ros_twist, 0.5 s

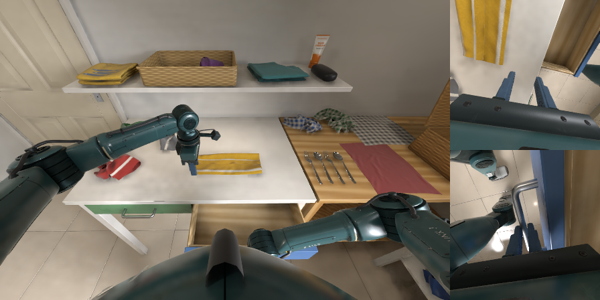R 234 -97 749, -3 -1 -100, 100 1 -3, 12. L 500 111 956, 0 0 -100, -100 -2 0, 40. Base. Head 0 43. Camera 112 0 1404, 73 0 -68, 0 -100 0

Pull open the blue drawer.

right_twist: {linear: {x: -0.044, y: 0.000, z: 0.000}, angular: {x: 0.01, y: 0.06, z: 0.00}}
right_gripper: {position: 0.009}
left_twist: {linear: {x: 0.000, y: 0.000, z: 0.000}, angular: {x: 0.00, y: 0.00, z: 0.00}}
left_gripper: {position: 0.040}
cmd_vel: {linear: {x: 0.000, y: 0.000}, angular: {z: 0.000}}
head: {pan: 0.00, tilt: 0.00}
